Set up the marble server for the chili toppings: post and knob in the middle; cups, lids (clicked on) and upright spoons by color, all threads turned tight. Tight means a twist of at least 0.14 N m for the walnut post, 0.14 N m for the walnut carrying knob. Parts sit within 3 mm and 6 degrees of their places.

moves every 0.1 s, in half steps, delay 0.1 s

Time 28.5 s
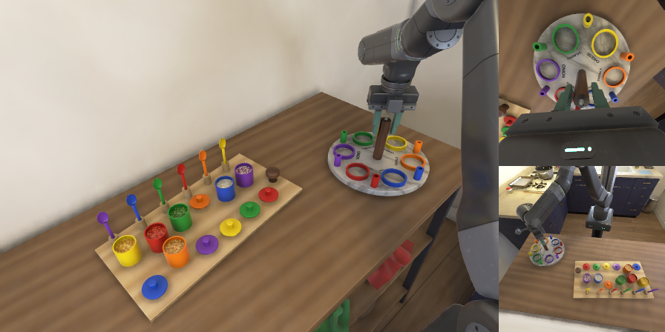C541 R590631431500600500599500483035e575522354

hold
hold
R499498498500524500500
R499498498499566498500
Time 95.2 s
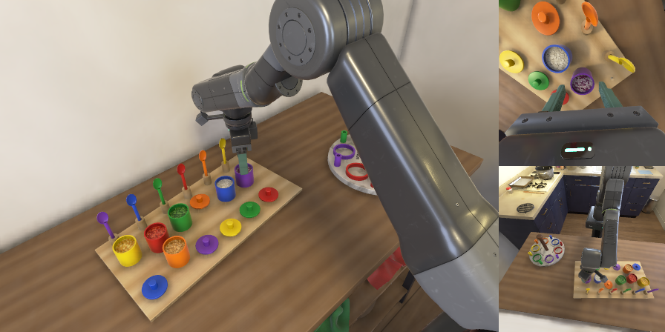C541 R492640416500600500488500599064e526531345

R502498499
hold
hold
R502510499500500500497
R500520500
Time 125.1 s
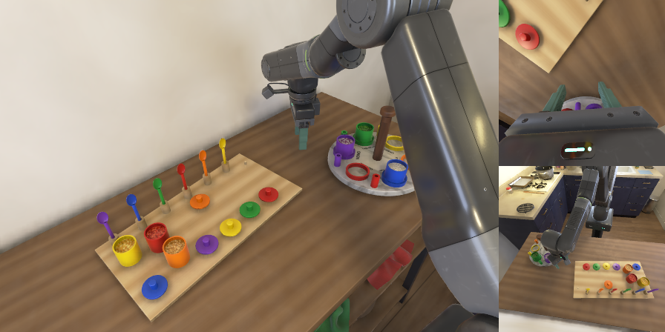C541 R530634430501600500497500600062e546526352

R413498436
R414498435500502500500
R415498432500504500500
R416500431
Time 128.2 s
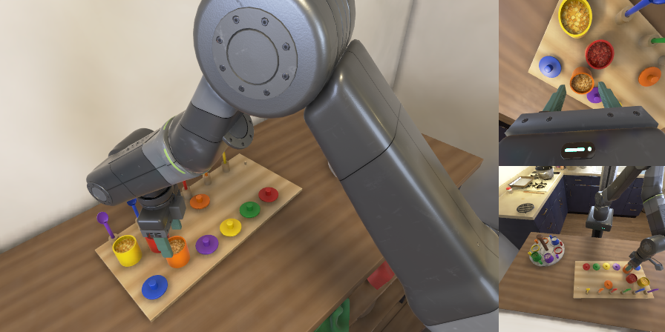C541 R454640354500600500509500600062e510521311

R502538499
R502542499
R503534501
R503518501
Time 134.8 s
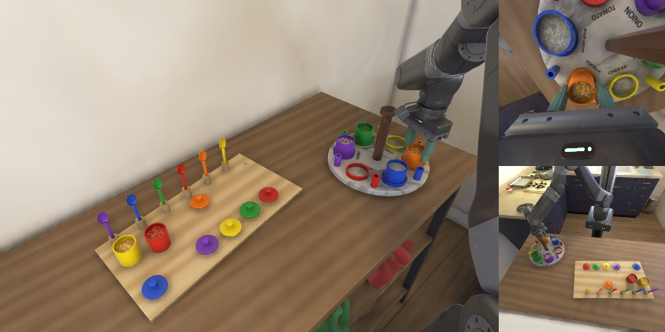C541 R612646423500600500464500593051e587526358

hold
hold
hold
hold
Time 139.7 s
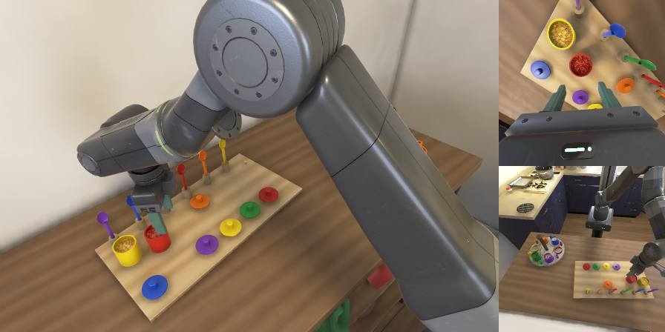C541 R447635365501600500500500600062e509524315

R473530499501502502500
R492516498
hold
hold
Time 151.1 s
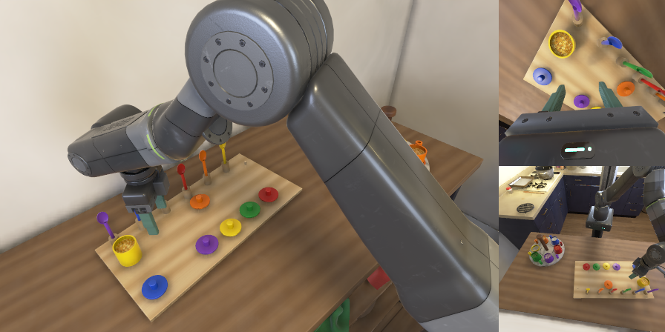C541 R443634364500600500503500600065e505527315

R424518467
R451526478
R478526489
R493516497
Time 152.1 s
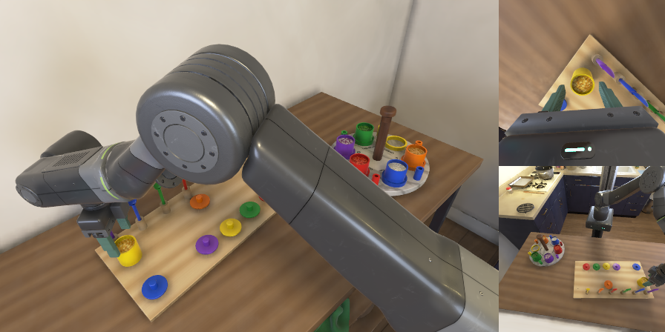C541 R425640357500600500502500600065e494538312

hold
hold
hold
R503508501500500500497
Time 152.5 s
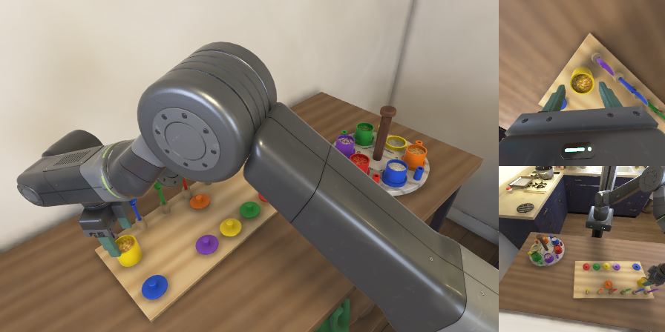C541 R426640357500600500502500600065e495538312

R504520499
R504528499
R503532501
R503528501
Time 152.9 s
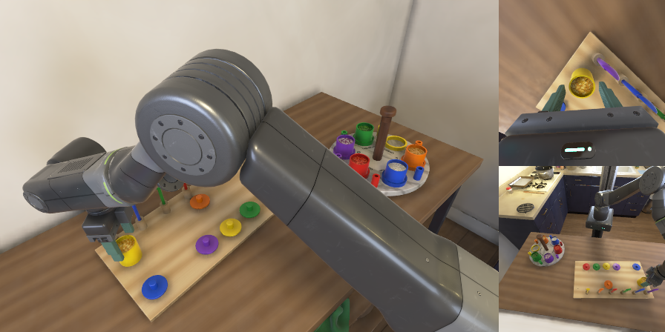C541 R426645357501600500502500600062e493540313

R502520499501500502497
R502508499
hold
hold
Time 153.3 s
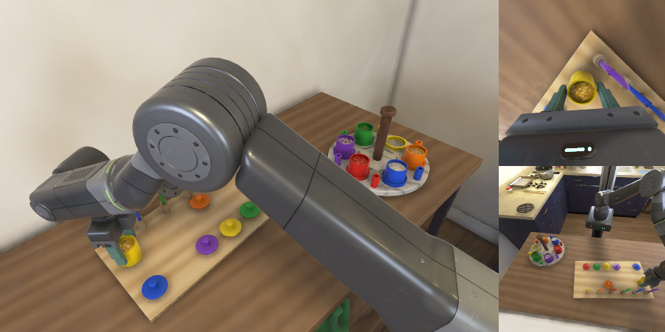C541 R426649357500600500502500600059e492542313

R503498501500500500497
hold
R503498498500500500497
R503498498
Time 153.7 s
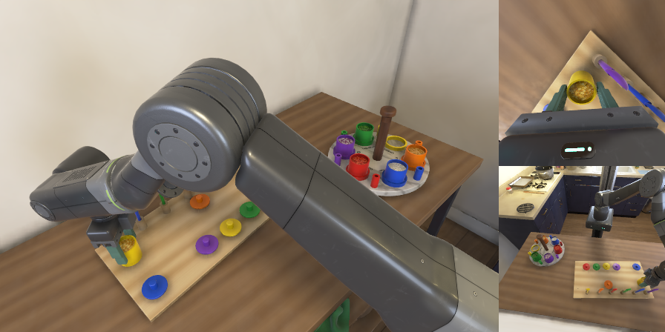C541 R426649357500600500502500600052e492542313

R502498499500500500497
hold
hold
hold
R503490501
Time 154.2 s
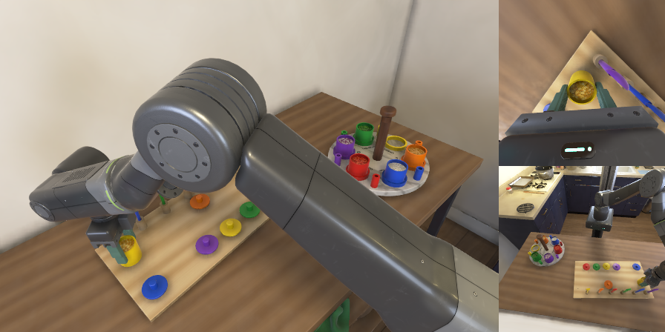C541 R426649357500600500502500600052e492542313

R505474504
R512450511
R520428522
R532418536
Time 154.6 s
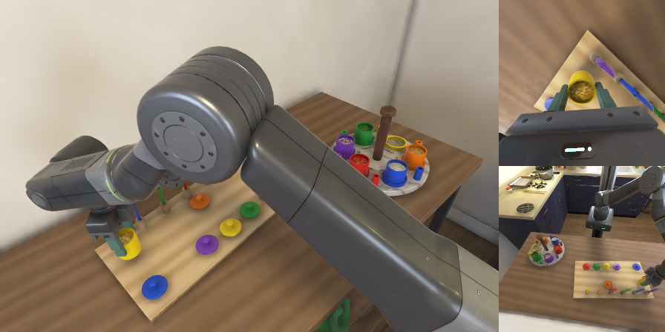C541 R427642359500600500502500600052e494539313

R544418550
R553426560
R561434567
R565442570
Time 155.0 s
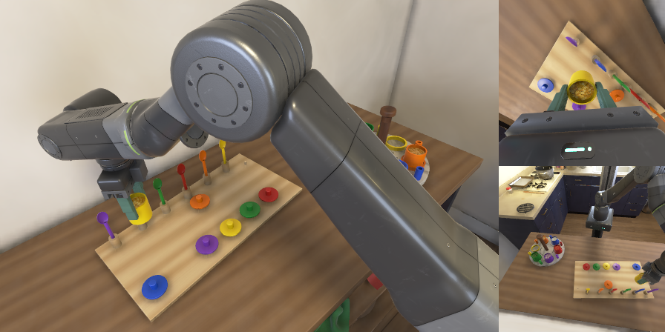C541 R437625370500600500502500600052e503531317

R569448569
R572454570500502500500
R575458570
R579464569
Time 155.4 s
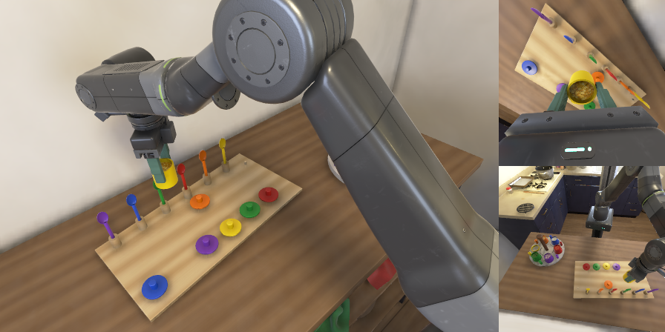C541 R452615386500600500503500600052e512525323

R582468570
R585472568
R586474565
R586478562
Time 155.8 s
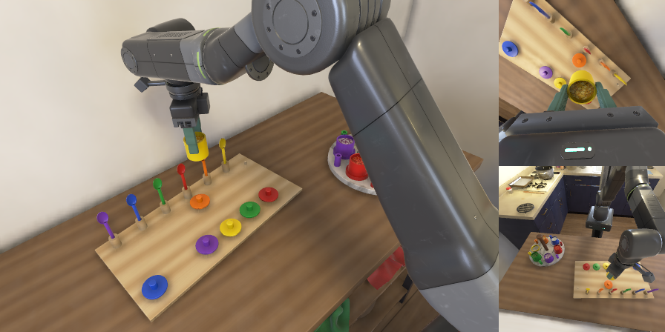C541 R470608401500600500503500600052e521522329

R588482561
R591486559
R594488557
R596490555
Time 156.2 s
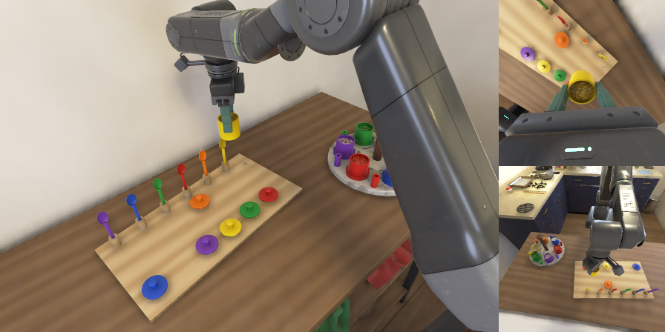C541 R489605415500600500503500600051e530520335

R597492553
R598494547500502500500
R600496543
R601498542
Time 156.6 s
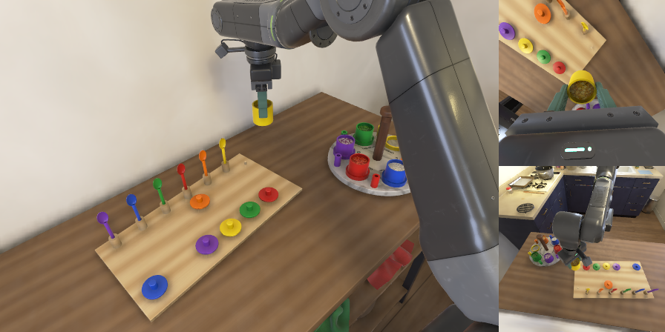C541 R510604426500600500503500600051e539520341

R602498539
R603498536
R603498534
R604498531
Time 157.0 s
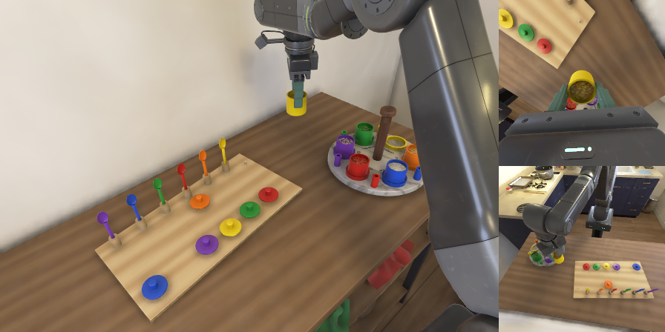C541 R533604435500600500503500600051e549520347

R606498527
R606498524
R607498521
R607498519
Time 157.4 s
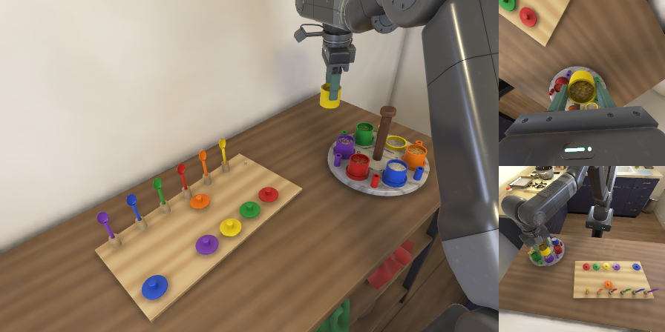C541 R556604441500600500503500600051e559521351

R607498514
R607498511
R607498511
R602502508
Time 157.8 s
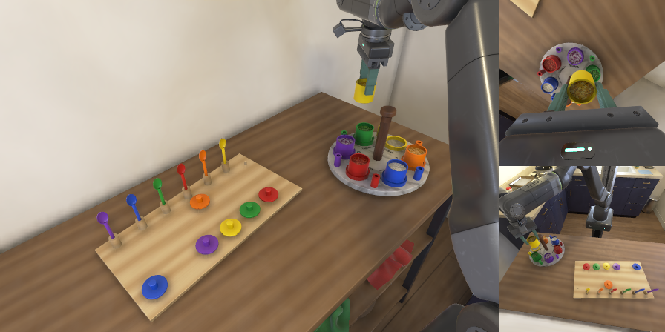C541 R580604445500600500503500600051e569523355

R593508504500502500500
R580528501
R568558500
R552584498
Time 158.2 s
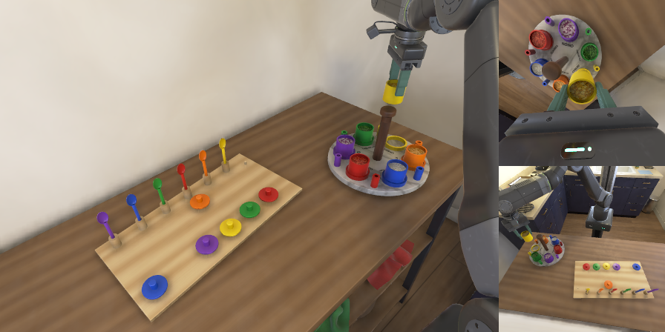C541 R600609446499600500504500600051e579526358

R538596498
R525598497
R517594496
R508578497
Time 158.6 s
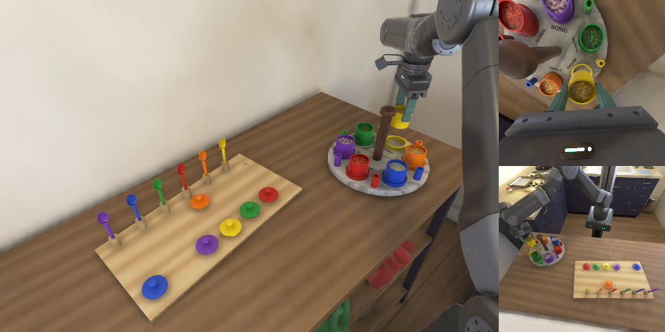C541 R608630447500600499504501600051e584534364

R502556496
R501530497
R501510497
hold
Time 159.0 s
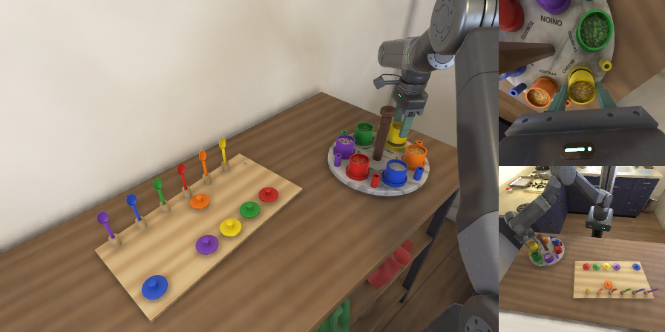C541 R609642447500600500504500600051e585539368

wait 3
R498496497
R495496496
hold
hold
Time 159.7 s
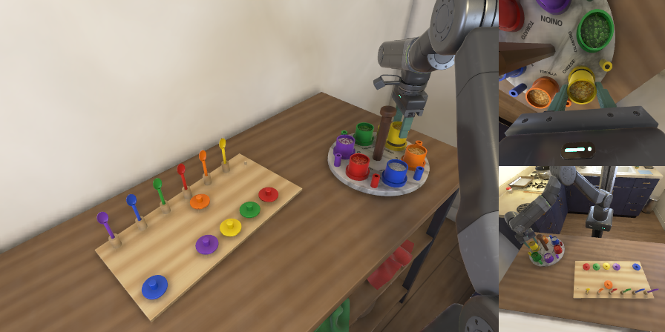C541 R608642446500600500504500600051e585539368

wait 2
R501500497
R501504497
R501508497
R501508497
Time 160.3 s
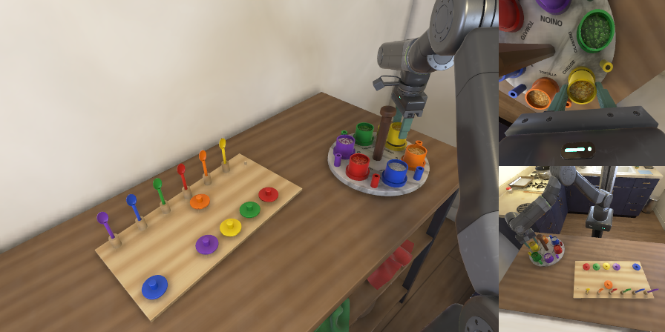C541 R608642446500600500504500600051e585539368

R499508496
R498508497
R499508498
R499506498
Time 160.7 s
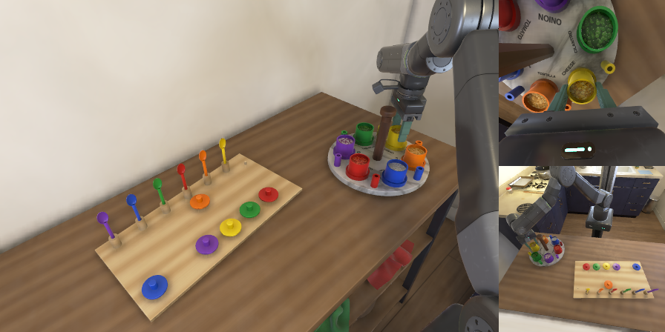C541 R608645446500600500504500600051e585540369

R501502497
R501500497502500499510
hold
hold
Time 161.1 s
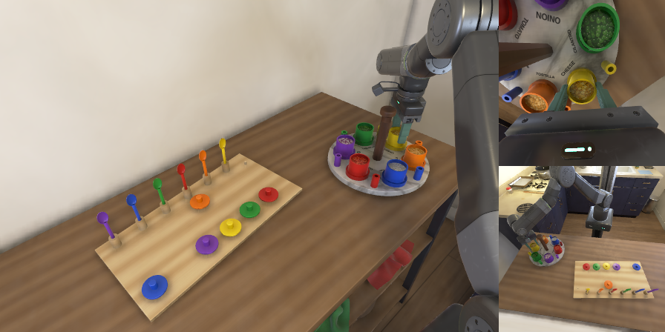C541 R608646446500600500504500600051e585541369

R499498498
hold
hold
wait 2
R498482497
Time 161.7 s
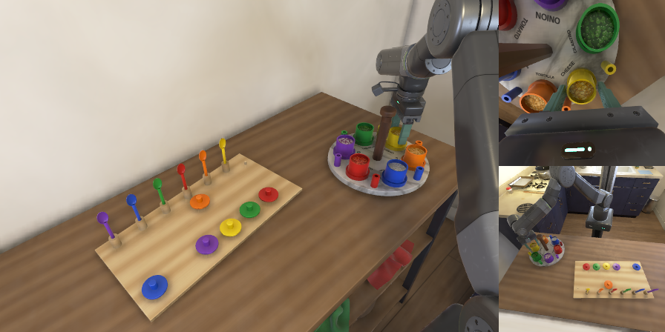C541 R608646446500600500504500600061e585541369

R498464497
R492442498500500500500
R481430504500500500470
R454428510500498500500
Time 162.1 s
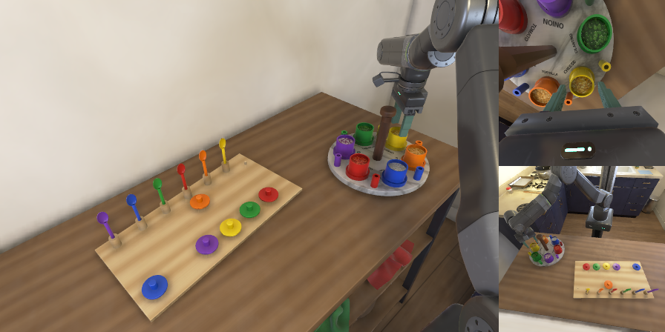C541 R607637447500600500504500600061e584537367

R428438515
R410456518500498500500
R401474515500498500500
R396490511500498500500
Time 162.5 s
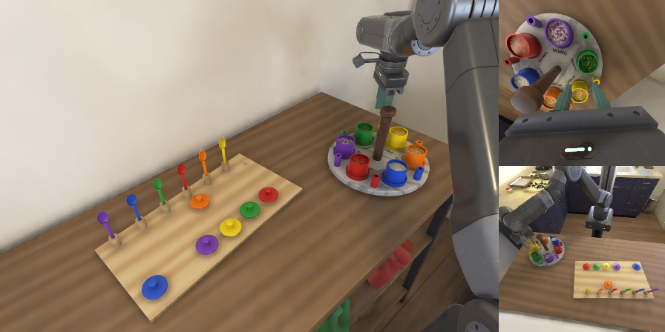C541 R591626450500600500503500600031e577534365

R394496505500498500500
R395498495
R394498487501498502500
R396498479501496502500
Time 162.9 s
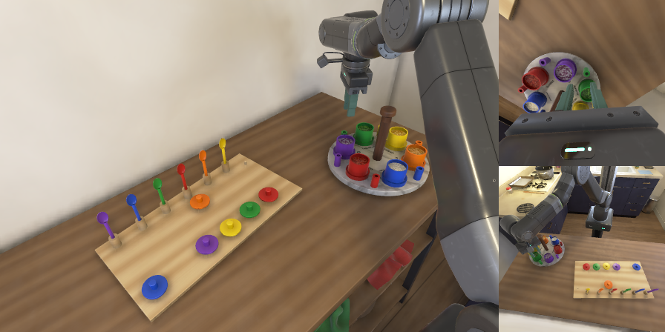C541 R567625451501600500502500600031e565534364

R398498471
R401498461500498500500
R403500455500498500500
R408502444
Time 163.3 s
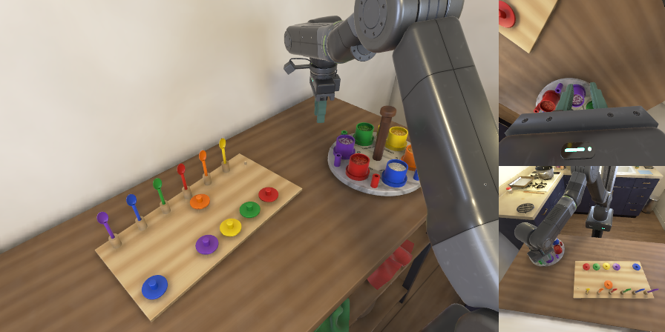C541 R545625445500600500499500600031e554532360

R414506435500498500500
R421508428
R428514423501498502500
R434518421499496503500
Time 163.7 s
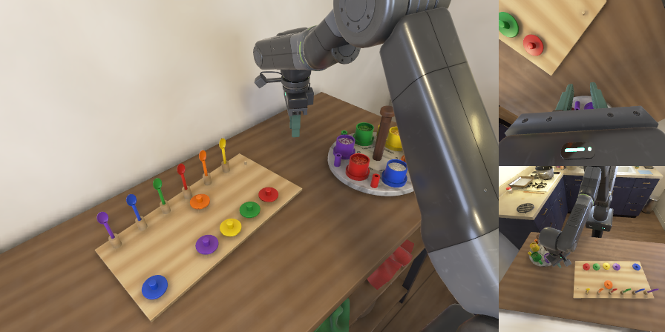C541 R527627431501600500498500600031e546526352

R441522417
R446528414500498500500
R450534413500498500500
R460542421
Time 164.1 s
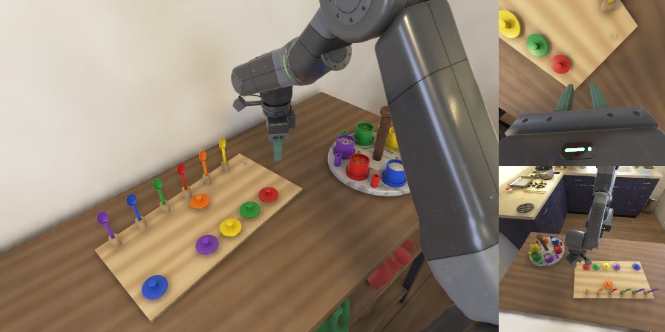C541 R514633412500600500496500600031e539521342

R470546435500498500500
R482544459
R493534478
R499518491
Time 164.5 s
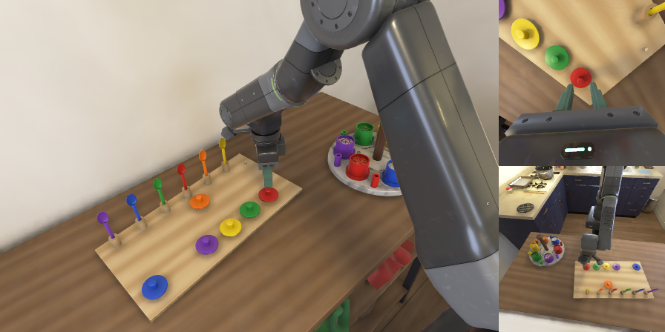C541 R508643401500600500495500600031e534520338

hold
hold
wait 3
R503500501
hold
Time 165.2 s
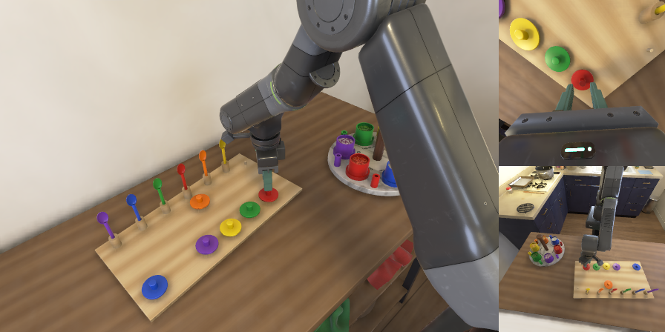C541 R508644400500600500495500600031e533521339

R503500501
hold
hold
R502516499
R502536499
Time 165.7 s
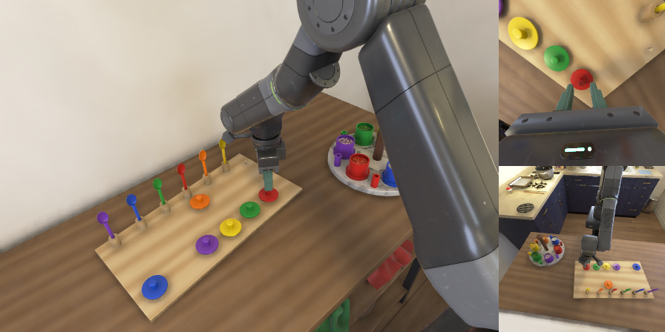C541 R508645401500600500495500600031e533521339

R502540499
R499532498
R501518497
hold
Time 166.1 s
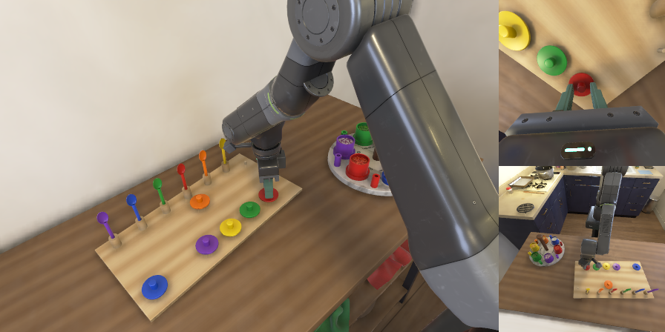C541 R508653401500600500495500600031e531525342

R502500499
R502498499500500500468
hold
hold
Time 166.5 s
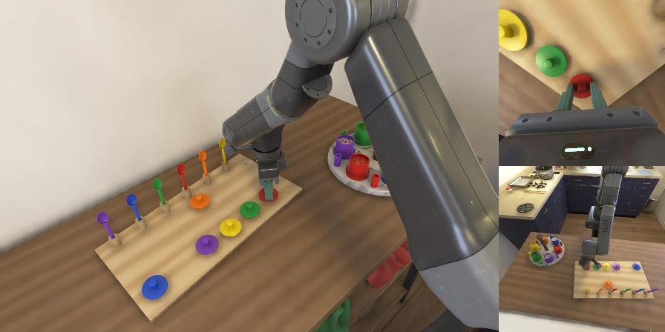C541 R508653401500600500495500600031e530526343

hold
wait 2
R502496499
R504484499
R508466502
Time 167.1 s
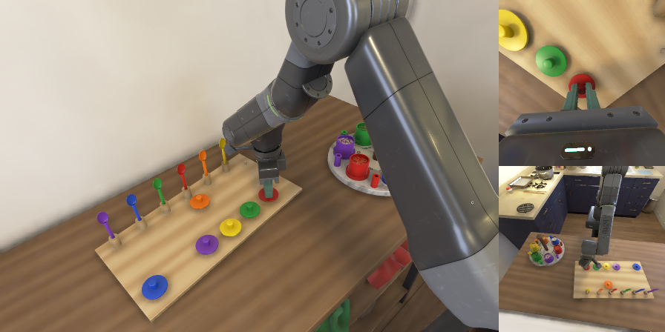C541 R508653401500600500495500600014e530526343

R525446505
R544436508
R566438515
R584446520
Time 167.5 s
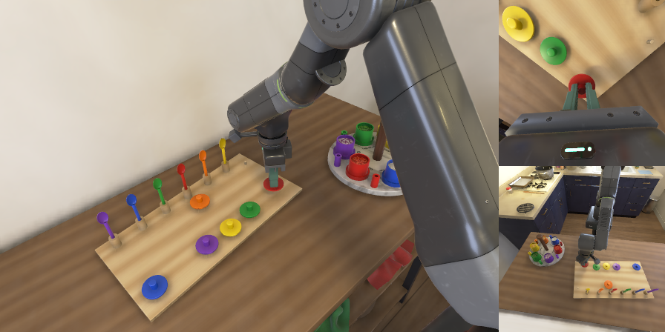C541 R513643402500600500495500600014e536520339

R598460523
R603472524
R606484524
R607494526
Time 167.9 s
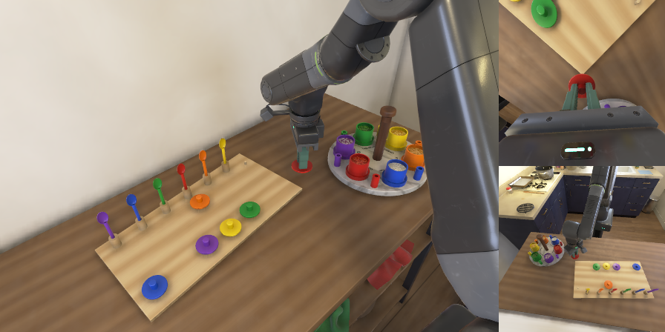C541 R534634407500600500495500600015e548514339

R607498526500498500500
R605498525
R599498524
R588502519
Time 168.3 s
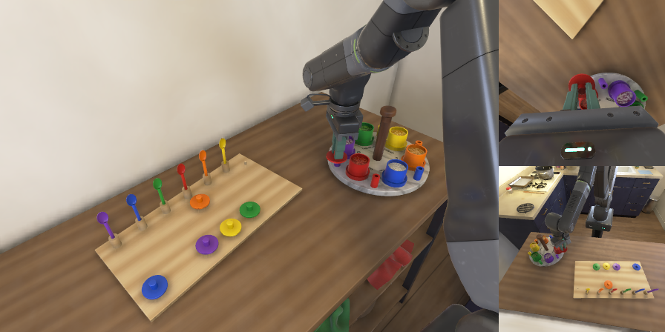C541 R557633413499600500494500600014e560514343

R561510511
R531516506
R511512502
hold
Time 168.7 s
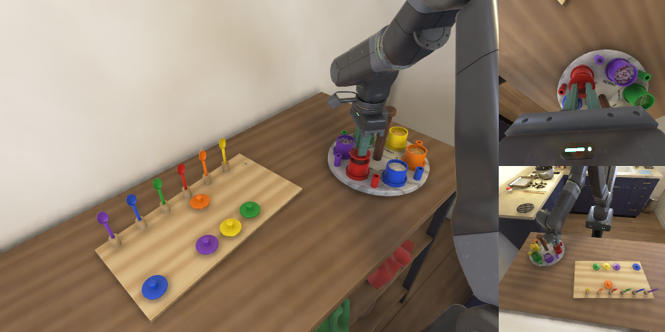C541 R571635416500600500494500600014e566516347

hold
hold
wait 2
R498498497
hold
